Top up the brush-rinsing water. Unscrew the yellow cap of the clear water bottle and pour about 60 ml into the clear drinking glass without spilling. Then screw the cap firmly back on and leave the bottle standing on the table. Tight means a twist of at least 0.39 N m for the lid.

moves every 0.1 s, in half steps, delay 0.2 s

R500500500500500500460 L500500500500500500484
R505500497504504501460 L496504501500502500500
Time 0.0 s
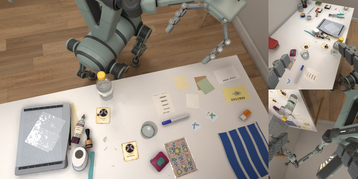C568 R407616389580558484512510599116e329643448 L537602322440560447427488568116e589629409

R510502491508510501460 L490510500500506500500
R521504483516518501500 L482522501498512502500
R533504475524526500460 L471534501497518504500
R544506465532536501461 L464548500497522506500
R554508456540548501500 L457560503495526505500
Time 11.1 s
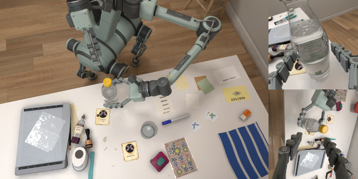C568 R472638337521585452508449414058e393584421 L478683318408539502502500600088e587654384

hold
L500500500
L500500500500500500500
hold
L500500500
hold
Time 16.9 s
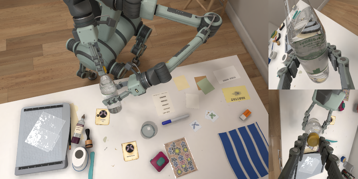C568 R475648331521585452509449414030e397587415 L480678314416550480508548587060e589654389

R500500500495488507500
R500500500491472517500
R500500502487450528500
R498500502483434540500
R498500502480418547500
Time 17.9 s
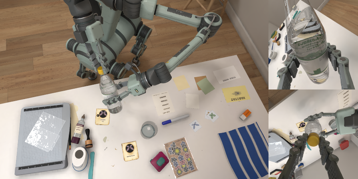C568 R475648331521585452587461469029e392594410 L480678314416550480508548587060e589654389

R500500500477408553500
R500500500477406553500
R500498502477408553500
R500498502477408553500
R500500502479408553500
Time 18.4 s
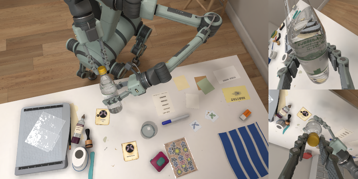C568 R475647331522585451582511555029e389599406 L480678314416550480508548587060e589654389

R498500500479408553500
R500500502477408555500
R500500502477408555500e501508494
R500498502479408555500
R498498502479408555500
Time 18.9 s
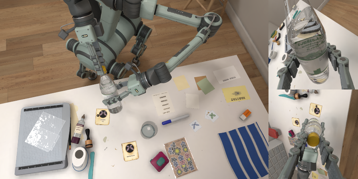C568 R474647331522584451497551586029e387604403 L480678314416550480508548587060e589654389

R498500502477408555500
R498500502477408553500
R500498500477410555500
R500498500477410555500
R500498502477408555500
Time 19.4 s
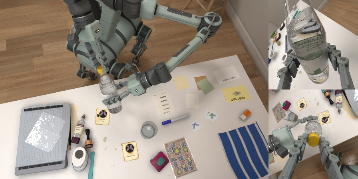C568 R474647332522584451414541531029e386608401 L480678314416550480507548587060e589654389

R498498502477412551500
R498500502483438538500
R500500500490466521500
R502498502496484510500
R500494502
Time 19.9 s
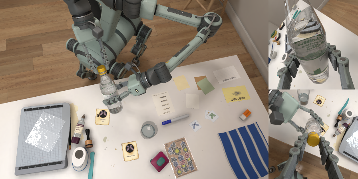C568 R474647332521585451412496453029e386610399 L480678314416550480508548587060e589654389

R499494504
R497494504
hold
hold
hold
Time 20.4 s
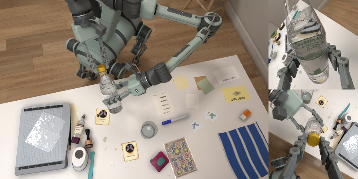C568 R474646332521585452415491447029e386610399 L480678314416550480508548587060e589654389

R499490506
R496482512 L502496500
R493474517 L508488499500498500500
R493468519 L517478495500494498500
R493470517 L531462487499488496500
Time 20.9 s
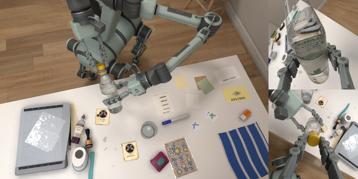C568 R473644333521585452415491447029e386609400 L480678314416550480508548587060e589654389

R494478513e496484513 L544450481499482494500e505504519
R497488508 L557442473499478494500
L568440467497476491500
L578448460495474491500
L583456455495472491500
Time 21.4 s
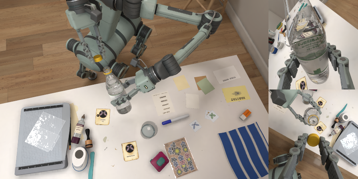C568 R472637337521585451415491447029e384605403 L490667310422553469498548588060e590654394

L585468453493472491500e504498513
L587482452492474488500e502500512
L588494450492474488500e503496517
L588506448492472488500e504496515
L584518447490474486500
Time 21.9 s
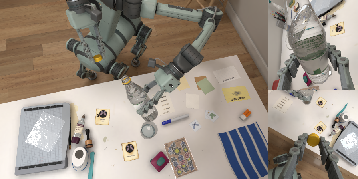C568 R472637337521585452415491447029e384605403 L513658297438558448481554582060e591653398

L582530449488476486500
L577544450488476488500
L571552451488476488500
L563562454488478486500
L554570458486480486500e500498500
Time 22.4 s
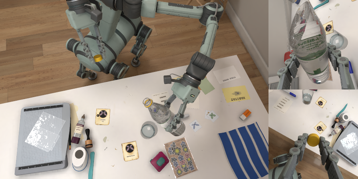C568 R472637337521585452415491447029e384605403 L536664283459558430469564571060e592651402

L544568467488482488500
L533558473489486490500
L521544483493490493500
L510528489497494495500
L503512496498498498500
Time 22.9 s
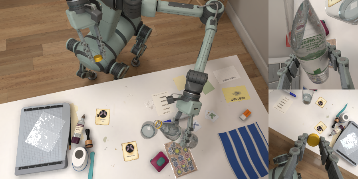C568 R472637337521585452415491447029e384605403 L551682271480553418465575556060e592649402

hold
hold
hold
hold
hold
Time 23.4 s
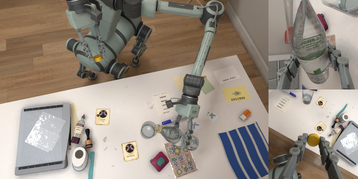C568 R472637337521585452415491447029e384605403 L552686270483552416465577554060e591649401

hold
hold
hold
hold
L504500499497500493500
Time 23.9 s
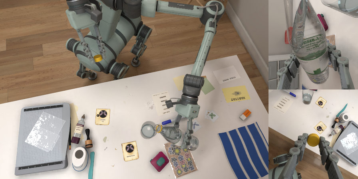C568 R472637337521585452415491447029e384605403 L552686270483552416465577554060e591649401

L509504497494500485500
L509504497493500479500
L510502500492500472500
L508494499492500474500
L508488499494500477500
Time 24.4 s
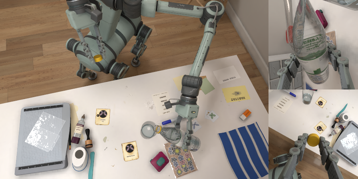C568 R472637337521585452415491447029e384605403 L554688269489550414473581552060e591649401

L504484499495500481500
L504484501495500483500
L504484501496500485500
L502486500498500489500
L500490500497500493500
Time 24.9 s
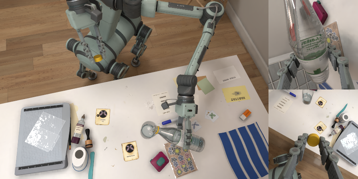C568 R472637337521585452415491447029e384605403 L556685269499546411492588546060e591650400

L500494500499500496500
hold
L500496502
hold
hold
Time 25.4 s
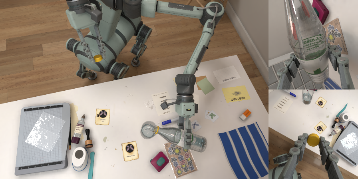C568 R472637337521585452415491447029e384605403 L556683269502545411497589545060e591650400

hold
hold
hold
hold
hold
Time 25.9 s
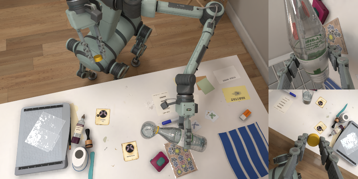C568 R472637337521585452415491447029e384605403 L556683269502545411497589545060e591650400

hold
hold
hold
hold
hold
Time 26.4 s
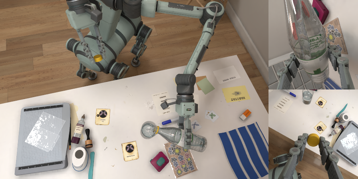C568 R472637337521585452415491447029e384605403 L556683269502545411497589545060e591650400

hold
hold
hold
L500500500500500502500
L496512501504500515500
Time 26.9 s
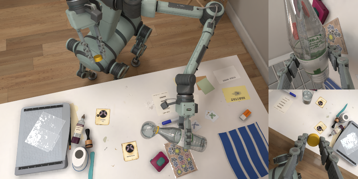C568 R472637337521585452415491447029e384605403 L556683269502545411497589545060e591650400

L493522503508500528500
L495516503506500523500
L495506503505500517500
L491500505507500519500e501504504
L487492506508500526500
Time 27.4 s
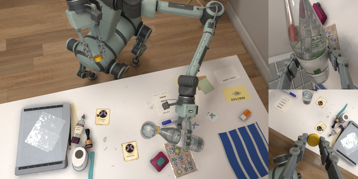C568 R472638337521585452415491447029e384605403 L555687269495548413484586549060e591649401

L482476511510502526500
L477458516510506522500
L467438527511512518500
L458428533511516516500
L451426540512518514500
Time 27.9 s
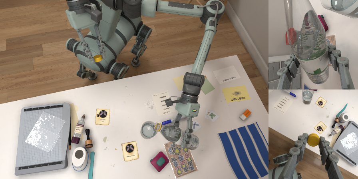C568 R472637337521585452415491447029e384605403 L551683271482553417467576556060e592648402

L444430543512520512500e500512498
L435438546510522512500e499518492
L429446547510522512500
L427456549510522512500
L422466552510524512500
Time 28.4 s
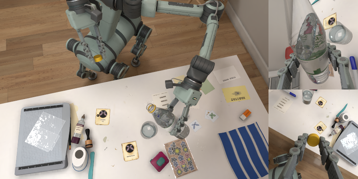C568 R472638337521585452415491447029e384605403 L537665282461558429469564570059e592650402

L416478553508526512500
L414490550508526512500
L414502550508526512500e497512481
L415514548507526509500
L417524545505526509500
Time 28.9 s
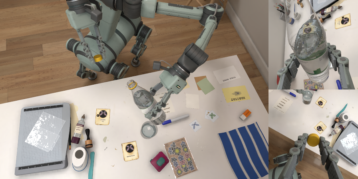C568 R472637337521585452415491447029e384605403 L515657296440558446479554581059e591651399

L420534543505526509500
R500500500 L426546540505526509500
R500502498 L434552533503524509500
L442554529501522508500
R502504498 L451554524501520506500
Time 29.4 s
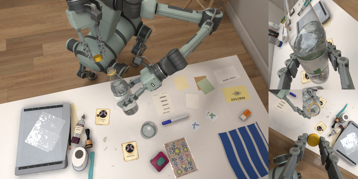C568 R472637337521585452415491447029e384605403 L492665308423554466496549587059e590652394

R502504498 L467542517502516502500
L480528509500510502500
L491512505
hold
hold
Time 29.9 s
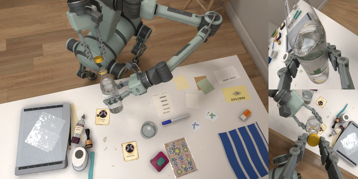C568 R472638336521585452415491447029e385606403 L480678314416550480507548587059e589653390

hold
R501510494
R504522490
R507530485 L500498500
R507530483
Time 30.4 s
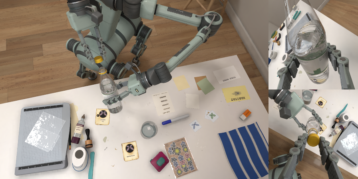C568 R472639336521585452415491447029e385606402 L480678314416550480508548587059e589653390

R506526487
R506520491
R503512492
R503512494
hold
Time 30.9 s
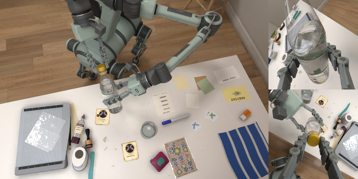C568 R474646332522585452415491447029e386609400 L480678314416550480507548587059e589653389

R501510496500504498500
R501508496506524489500
R501508496512548476500
R501508496518570463500
R499508494522586451500
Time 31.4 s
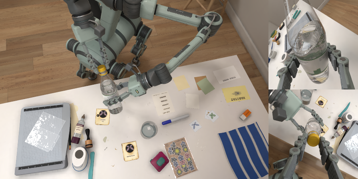C568 R474647332522585451412496453029e386610400 L480679314416550480507548588059e589653389

R499508494523594449500
R499508494523596449500
R499508494523596447500e505486507
R495508491523594447500
R493506491525596447500
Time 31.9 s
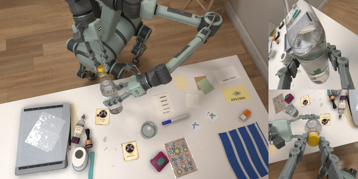C568 R475647332522585452413540530029e387608401 L480679313416551480507546589060e589653389

R497508491525596447500
R499508492523594447500
R499508494523594447500
R499508496525594447500
R501508496525594447500e509484510
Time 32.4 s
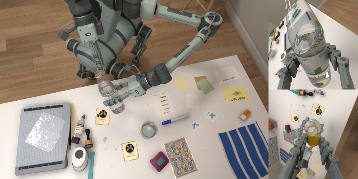C568 R475647332522585451495551586029e387604403 L480679313416551480507546588060e589653389

R501510496523592447500e508482512 L499490504498502502500
R500510498523594445500 L499488504
R500508500525594445500
R500506502525588449500
R501510504518568463500
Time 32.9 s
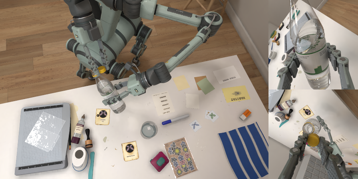C568 R474647331521584451582512556029e389600406 L480679314416551480509549587059e589653389

R503510507515544474500
R503510509514534480500
R503510509514532480500
R505510509511532482500
R503512509511530482500
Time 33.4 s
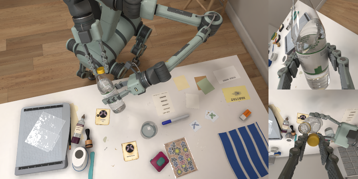C568 R474647330521584450597477502029e390596408 L480679315416551480511552585060e589653390

R503512509511528482500
R503512509511526484500 L501490492
R504512511511524486500
R504512511511524486500
R504512511511524486500
